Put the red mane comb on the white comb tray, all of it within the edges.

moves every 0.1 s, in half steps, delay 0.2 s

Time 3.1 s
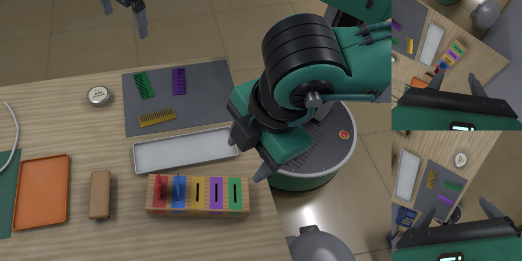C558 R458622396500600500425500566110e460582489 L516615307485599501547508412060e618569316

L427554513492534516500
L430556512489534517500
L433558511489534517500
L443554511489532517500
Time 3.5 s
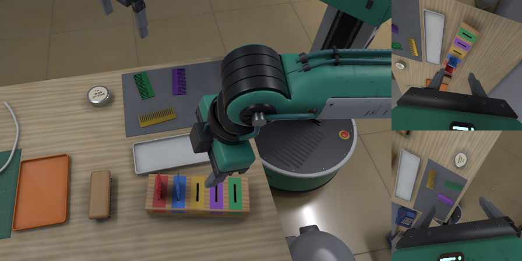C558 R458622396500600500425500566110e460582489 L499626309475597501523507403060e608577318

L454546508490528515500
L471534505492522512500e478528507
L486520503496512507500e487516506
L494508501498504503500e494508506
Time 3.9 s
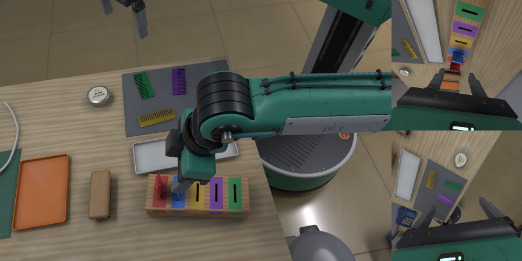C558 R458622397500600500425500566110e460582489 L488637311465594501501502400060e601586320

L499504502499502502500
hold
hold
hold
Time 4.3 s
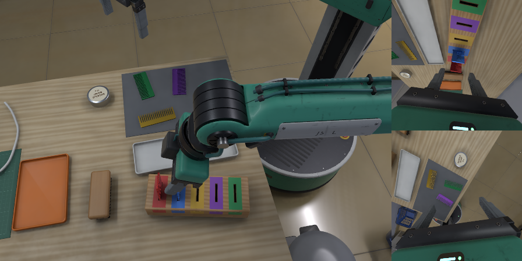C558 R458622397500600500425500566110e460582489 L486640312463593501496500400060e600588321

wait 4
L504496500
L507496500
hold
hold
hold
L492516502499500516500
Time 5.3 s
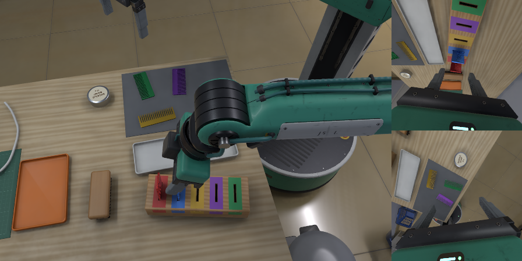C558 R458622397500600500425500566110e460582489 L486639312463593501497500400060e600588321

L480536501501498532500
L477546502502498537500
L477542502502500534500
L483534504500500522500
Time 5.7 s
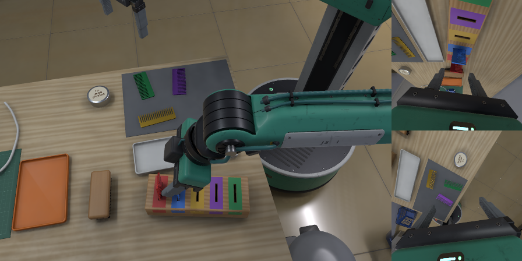C558 R458622397500600499425500566110e460582489 L483644312450587501498500400060e603592319

L489526502
L493516503
R503498502 L499510502
L503502499
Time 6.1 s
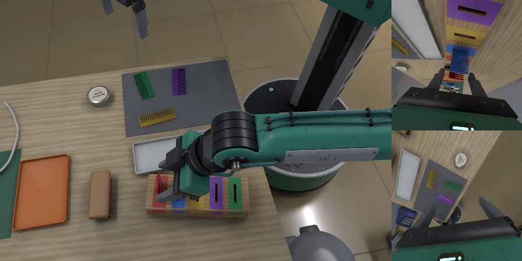C558 R458622396500600500425500566110e460582489 L479651312440580501498500400060e606600317

hold
L503498499499500502460
L502498501499500502460e493498503
L503498502500500500460
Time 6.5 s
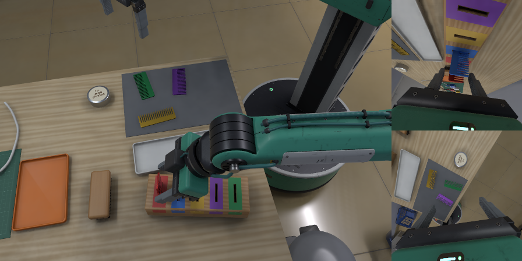C558 R458622397500600500425500566110e460582489 L479653312440580501498500400059e606601317

L503496502500500500490
L504498500500500500490
L504498500500500500490
hold
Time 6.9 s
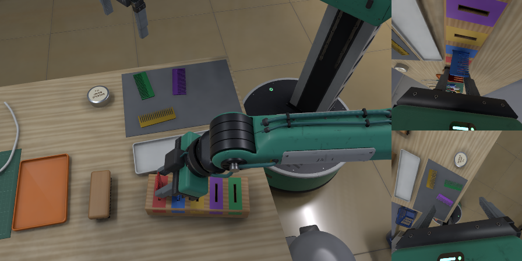C558 R458622397500600500425500566110e460582489 L479652312440580501498500400037e606600317

hold
hold
hold
hold
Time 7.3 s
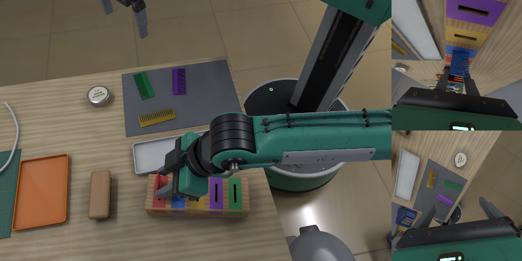C558 R458622397500600500425500566110e460582489 L479652312440580501498500400037e606600317

L503480499
L504462500
L504444500
L503438502
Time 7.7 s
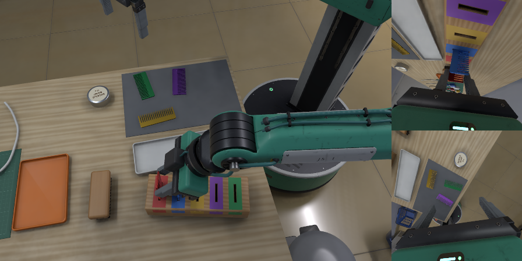C558 R458622397500600500425500566110e460582489 L479650312440580501498500400037e606600317

L503442499
L503458499497506501500e498480503
L503476499476534501500
L502490501451564502500
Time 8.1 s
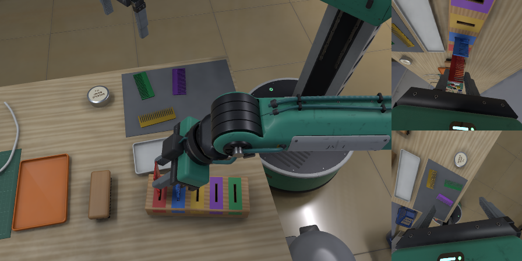C558 R458622397500600499425500566110e460582489 L479639312440580501497499400037e606595317

L503500502438580500500
L504498500437582502500e492504502
L504496500437584502500
L504496500435584501500
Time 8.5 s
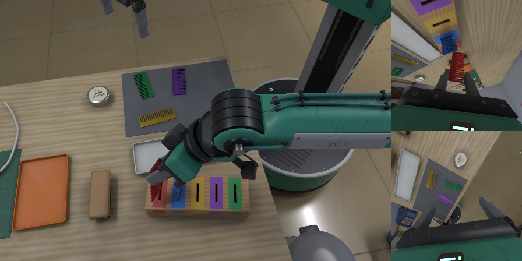C558 R458622397500600500425500566110e459581489 L479638312440580501454467417037e606594317

L502498501435584501500
L502500501438582500500e492502505
L503500499438582500500
L504496500435584501500
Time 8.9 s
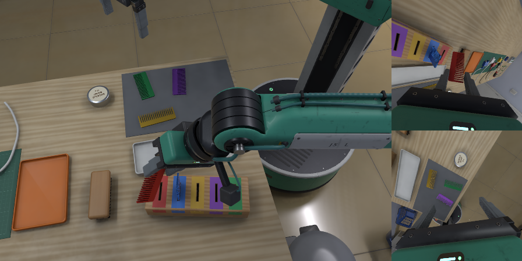C558 R458622397500600499425500566110e460582489 L479637312439580501424442470037e606594317

L503496502435584501500
L507498504438580503500e496502500
L516500523452558505500e517498492
L529500543464536508500e531492485
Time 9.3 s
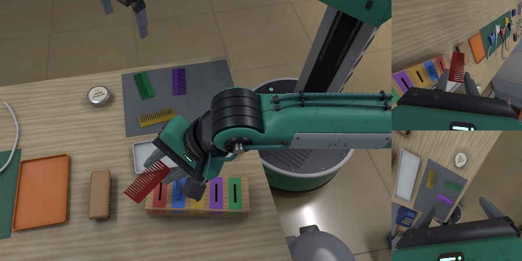C558 R458622397500600499425500566110e460582489 L479637312440580501432448552037e606595317

L540510567468524508500e542494482
L549520579468522508500e540498483
L548536584468522508500e532502487
L547546578468524508500e523510491
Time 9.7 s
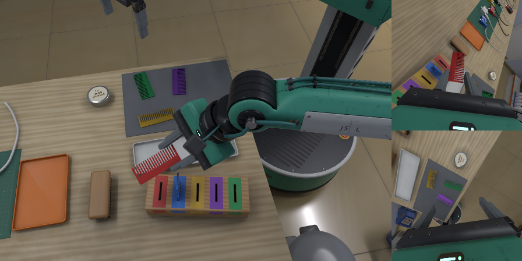C558 R458622397500600500425500566110e460582489 L485639322436576496452464580037e613592314

L543564570467522507500
L537568560467520507500
L529572547469520504500
L518556531473516504500
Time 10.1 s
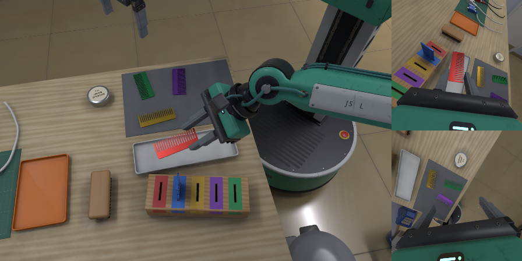C558 R458622397500600499425500566110e460582489 L493648336431571490466480592037e619594311

L511538517482512502500
L506522509490506501500
L503508502
L503502502497500501500
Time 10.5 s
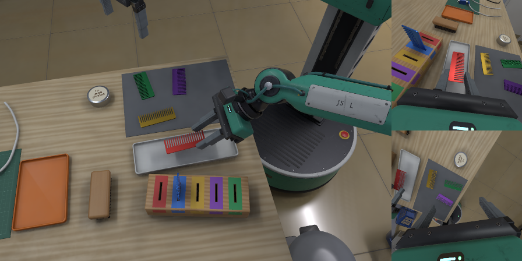C558 R458622397500600500425500566110e460582489 L498661343427567485478499598037e619602312

L504500500
hold
hold
hold
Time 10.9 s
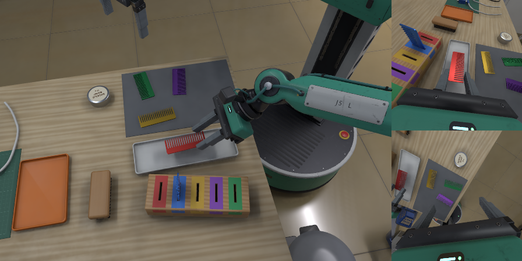C558 R458622397500600500425500566110e460582489 L498662343427566484479500598037e619603312

hold
L503514499501502503500
L503528499
L504534498501502503500
L503528499
L503522499
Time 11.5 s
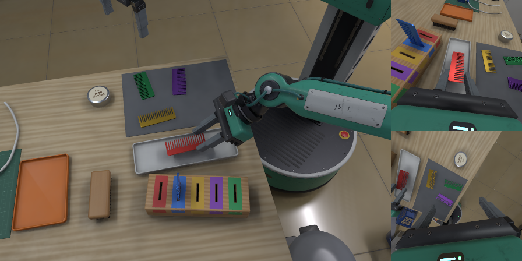C558 R458622397500600499425500566110e460582489 L498666343426566485479500598037e619605312

L502514501
L502508501
hold
hold
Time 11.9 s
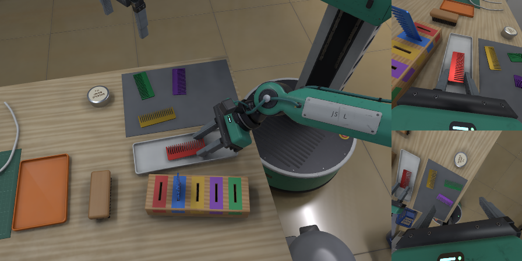C558 R458622397500600500425500566110e460582489 L498671343426565485480499598037e619609312

hold
L503500499500500500510
hold
hold
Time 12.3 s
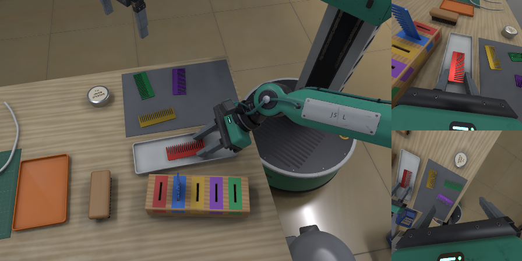C558 R458622397500600500425500566110e460582489 L498671343426565485480499598037e619609312

hold
L503488502
L503472502
L506448502
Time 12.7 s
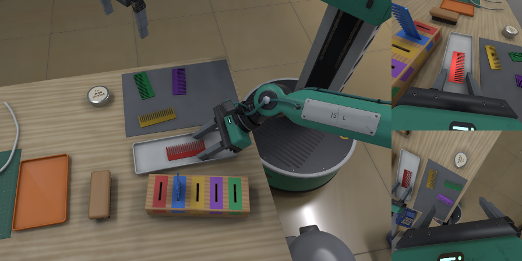C558 R458622397500600500425500566110e460582489 L498671343426565485480500598047e619609312

L515426503
L526416505500500500540
L536420507500500500540
L536436507500500500540
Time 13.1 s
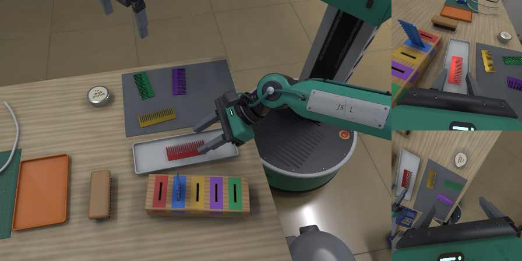C558 R458622397500600500425500566110e460582489 L499662343426565485480500598047e621603311

L530456505500500500540
L519476503
hold
hold
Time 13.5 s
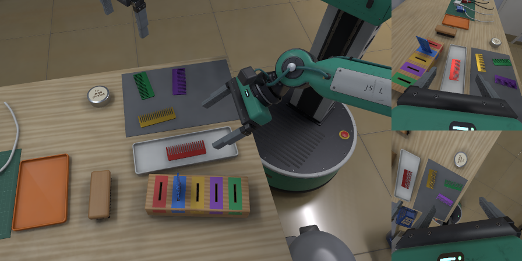C558 R458622397500600500425500566110e460582489 L505649345426565485480500598109e627594309

hold
hold
hold
hold
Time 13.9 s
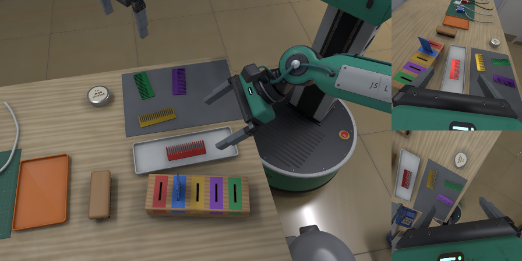C558 R458622397500600500425500566110e460582489 L506648345426565485480500598110e627594309

hold
hold
hold
hold
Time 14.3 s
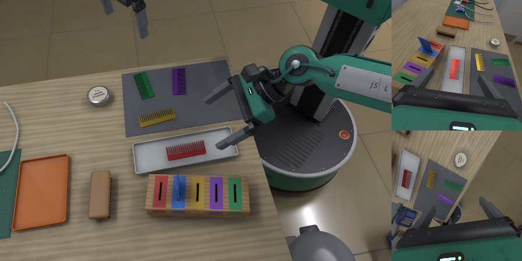C558 R458622397500600500425500566110e460582489 L506648345426565485480500598110e627594309

done
